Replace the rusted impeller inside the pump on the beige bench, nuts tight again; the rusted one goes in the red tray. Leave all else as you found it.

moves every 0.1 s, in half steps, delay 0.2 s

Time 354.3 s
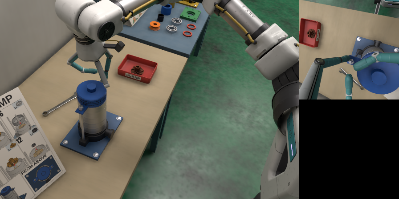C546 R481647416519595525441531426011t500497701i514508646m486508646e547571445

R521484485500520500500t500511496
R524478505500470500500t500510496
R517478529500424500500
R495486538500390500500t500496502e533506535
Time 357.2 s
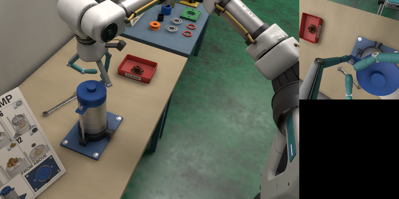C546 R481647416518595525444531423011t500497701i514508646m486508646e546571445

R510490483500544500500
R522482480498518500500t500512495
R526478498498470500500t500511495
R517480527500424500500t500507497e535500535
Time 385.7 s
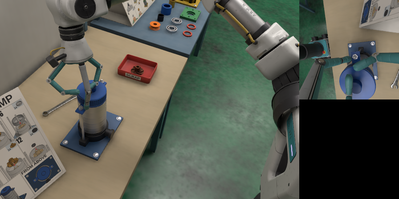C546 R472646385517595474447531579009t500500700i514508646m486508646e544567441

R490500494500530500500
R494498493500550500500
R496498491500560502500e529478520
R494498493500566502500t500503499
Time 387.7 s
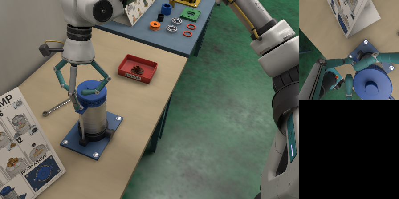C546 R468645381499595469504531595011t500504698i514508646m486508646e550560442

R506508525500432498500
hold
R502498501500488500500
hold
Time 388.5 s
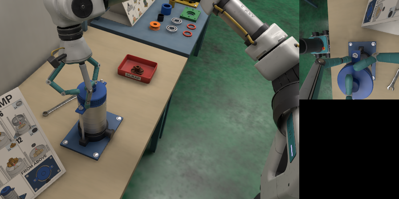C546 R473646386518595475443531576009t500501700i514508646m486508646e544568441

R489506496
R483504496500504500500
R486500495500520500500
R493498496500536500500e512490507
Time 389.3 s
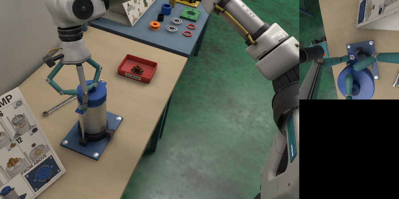C546 R471647385512595472463531588011t500496701i514508646m486508646e545567442

R494498499500560500500t500506498
R494496499500560502500t500507498e528476514
R494496501500560502500t500508497
R494496501500558502500t500510497
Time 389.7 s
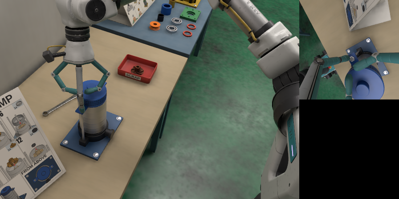C546 R470648384503595469494531595012t500495701i514508646m486508646e550564444

R486492493500542502500
R481486482500520500500t500511496
R495484472500480500500t500509496e479504482
R515482470500442500500e472518484
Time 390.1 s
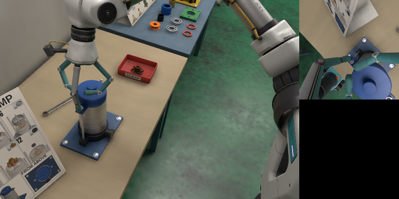C546 R467647383495595469517531594009t500500700i514508646m486508646e553560445

R534486486500416500500t500497501e476530495
R540492503500406500500t500494503e474532496
R526502523500404500500
R510510533500408500500t500497501
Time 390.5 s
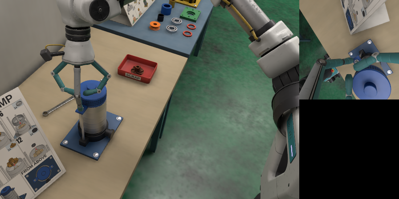C546 R470645380504595469487531594012t500505698i514508646m486508646e549562443

R500510527500432500500
hold
R501498504
hold
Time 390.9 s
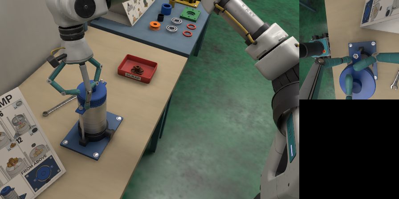C546 R473646386517595474446531578009t500500699i514508646m486508646e545568441

hold
hold
R503480493502500501500
R502460489507500504500
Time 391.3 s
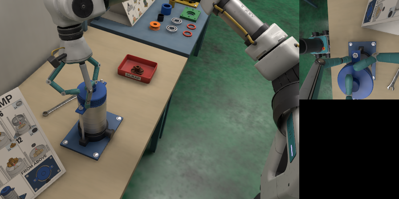C546 R473646386518595475443531576009t500500699i514508646m486508646e544568441

R505440485520500516500
R507434484535500525500e527424477
R509440486540500530500e527424475
R507454488535500525500e523438476
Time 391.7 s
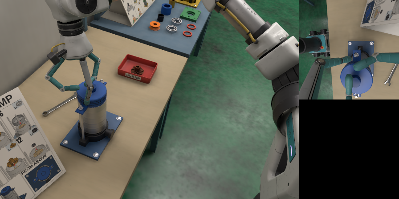C546 R473640385514597481442523578009t500500699i514508646m486508646e545565440

R504474493523500517500
R501486496
hold
R501496498
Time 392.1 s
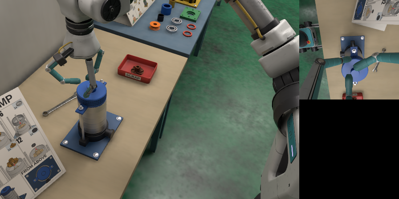C546 R473634385501600499440501580009t500500699i514508646m486508646e549554436

hold
hold
Rt500495502i501501505m499501505
Rt500472507i512507528m487508528
Rt500442507i538522548m462523548
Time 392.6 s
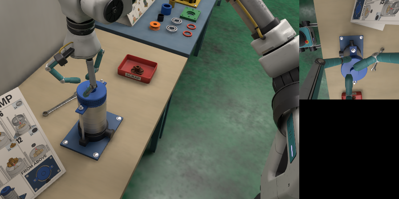C546 R473633385500600500440500580009t500500699i514508646m486508646e549553436

Rt500430503i556532545m444532545
Rt500439495i548528524m452527524
Rt500460492m475514506
Ri514508500m487508500
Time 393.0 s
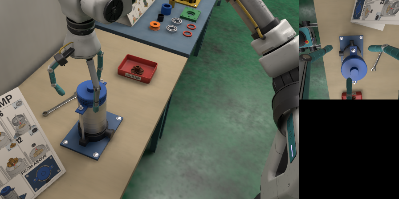C546 R473633385500600500440500580129t500433707i562536698m437536699e549553436

hold
Rm495503499
R498498500500502500500t500505500i493495500m507496500
R493498506500506500500t500511500i489493500m510494500
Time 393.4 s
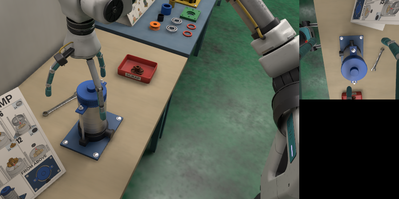C546 R473633385500600500440500580175t500404700i584549700m417548700e549553436

R486498511500512498500t500512500m509494500
R481498517500516498500t500511499i492495499m509495499
R476498520498520499500t500511500i490495500m509495500
R471496525498524499500t500512500i490495500m509495500
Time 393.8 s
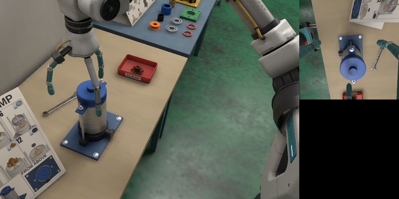C546 R471633386500600499444501583155t500416700i573542700m428542700e549553435

R465496533496528499500t500513500i489494500m510494500
R459496536496532499500t500512500i490494500m510494500
R454496542495534497500t500512500i490494500m510494500
R453496544495536497500t500512500i490494500m510494500e478516487
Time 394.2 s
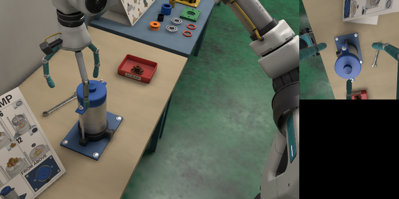C546 R466633391501600497456503590125t500432699i560535700m440535700e547555435

R449496545496538499500t500512500i490494500m510494500e478516485
R449496547496540499500t500512500i490494500m510494500e475518483
R450498549496542499500t500512500i490494500m510494500e475522483
R450498549494540499500t500512490i490494495m510494496
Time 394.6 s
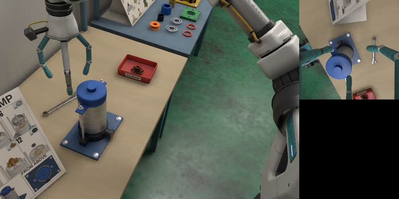C546 R458633398502600493476507597095t500447699i547527700m453527700e544557433

R449496547494540501500t500512480i490494486m510494487
R451496546494540501500t500512470i490494475m510494476
R453496544496538501500t500511478i490494474m510494473
R456496541496536501500t500511488i491495482m509495481
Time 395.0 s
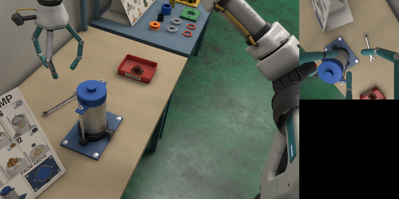C546 R449633407501599489499511599061t500464684i533519690m467519691e540561430

R461500536497534503500t500510498i491495493m509495492
R466506531497530503500t500505500i492496498m508496498
R473516527497526503500t500505500i495497500m505498500
R478524520497522503500t500501499i499500499m501500499
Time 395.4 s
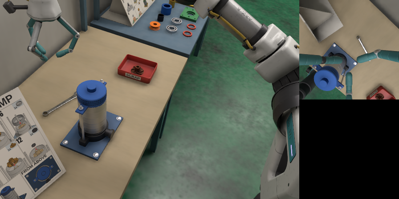C546 R440633414498599486521514597031t500479668i519511668m481511668e535566426

R485536514499520502500t500504498i497498498m503498498e487522497
R492548508498516500500t500501500i498499500m502498500e490524500
R495556505498516500500t500502499i497498499m503498499
R497562503498514500500t500504498i495497498m505497498
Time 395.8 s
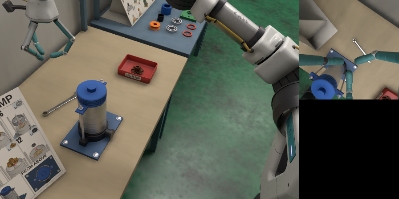C546 R437638417495599485532516594025t500482666i516510666m484510666e533568426

R499568502499514502500t500500501i500500501m500500501
R499570502499514502500
R499568502499516502500
R500568502499516502500e495530512
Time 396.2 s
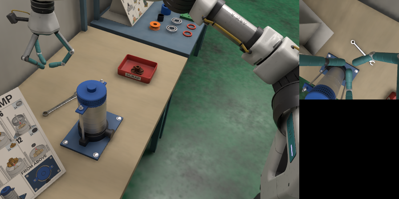C546 R436650418493599484540517590020t500483667i514508667m486508667e533573429

R498568500498514500500e495530505
R499568502499514502500
R499572502499514502500
R499570502499514502500
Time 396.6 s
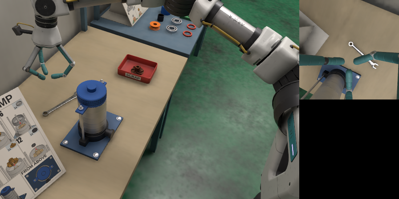C546 R435660419492598484547518587022t500482668i515509668m485509668e533576431

R500566502499514502500
R500564500498514500500
R498562500498514500500
R498554500499512502500e491530498
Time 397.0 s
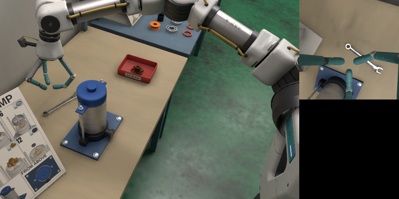C546 R435672420490598484553519582022t500482668i515509668m485509668e533581433

R500546500499510502500
R500536500500508502500
R500532498500506500500
R500524498500506500500
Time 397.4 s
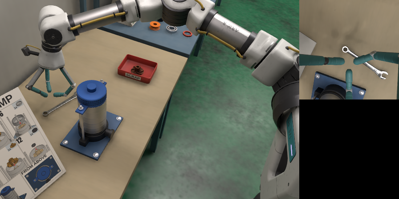C546 R434681420488598483559521578022t500482668i515509668m485509668e532585433

R501514498
hold
hold
hold
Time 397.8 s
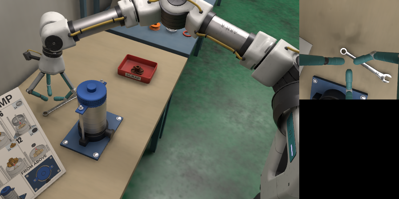C546 R434685420488598483561521577022t500482668i515509668m485509668e532587433

R501498498
hold
R501500498
R496514491
R490532484
R486548477
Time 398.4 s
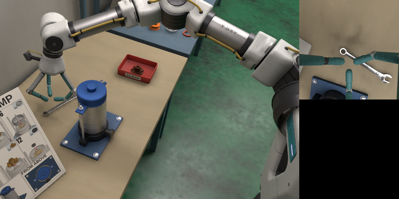C546 R433686420487598484561521576022t500482668i515509668m485509668e532588433

R484554475500502502500
R489550480
R495540487
R498532492e486528483
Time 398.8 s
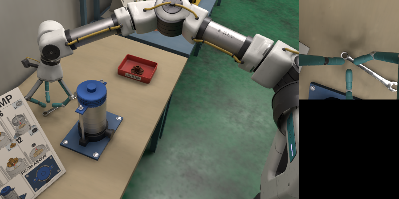C546 R431693417488598483561521576022t500482668i515509668m485509668e529593430

R501526496
R501518496
hold
hold
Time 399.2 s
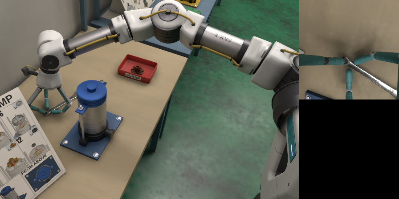C546 R430699416487598484561521576022t500482668i515509668m485509668e527597428

R503500497t500502500i498498500m503499500
Rt500505500i496497500m505498500
hold
Rt500505500i496498500m504498500
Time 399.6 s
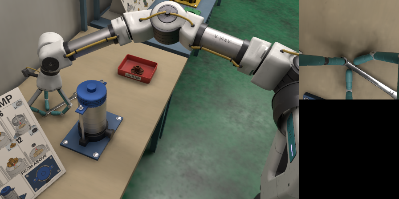C546 R430700416487598484561521576020t500484667i514508667m486508667e527597428

Rt500502498i497499498m503498498
Rt500506496i492496495m508495495
R502496500t500510492i487493491m513493491
R502482500t500509494i488494493m512494493
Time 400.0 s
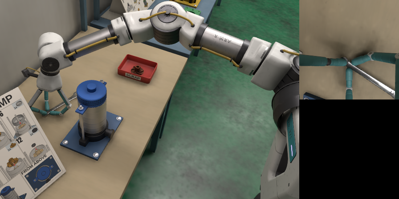C546 R430700416487598484561521576012t500488667i511506667m489506667e527597428

R501466498t500504499i492496496m508497496
R501454498t500502500i493497497m507497497
R503454497t500501501m507498497
R503466497t500498502i496499498m504499498
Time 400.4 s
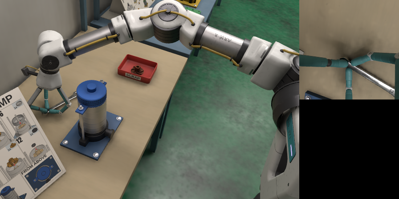C546 R430698416487598484562521576009t500491664i510505666m490505666e528597428

Rm504500498
Rm504499497
hold
Rm504499497
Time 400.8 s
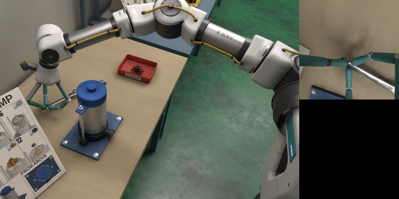C546 R430693416486598484561521576011t500489666i511505667m490506667e528593429

hold
R501482498
R501458498
R501422498e499466494
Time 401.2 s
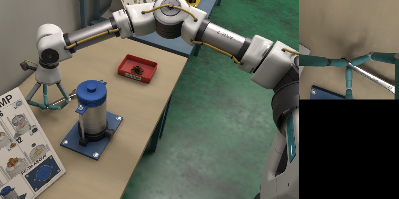C546 R430693416487598483561521576011t500489666i511505667m490506667e529593429

R503388497e505446497
R503362497501498498500e510440491
R503348497e507440486
R503340497e506442482
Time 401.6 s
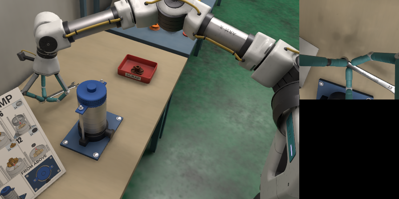C546 R430680416486598484561521576011t500489666i511505667m490506667e530587430

R503336495e505440476
R506344492500496500500e504446474
R512360489500492500500e506450474
R528392473501482498500t500499501i495499496m505500497
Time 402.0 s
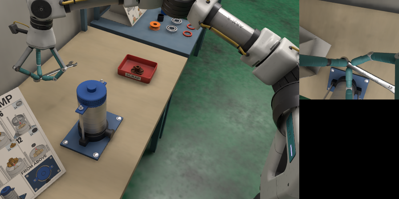C546 R430655416487598484561521576011t500489666i511505667m490506667e532576428

R552430451503470497500
R578460428505456497500
R598480409505444497500
R611490398505436497500e548462536
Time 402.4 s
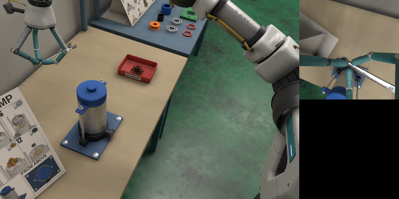C546 R435638411490598483552520583011t500489666i511506667m490506667e535567427

R616496390505432497500e541464527
R617496388505430497500e536470520
R619496387505430497500e530472513
R619498387506430499500
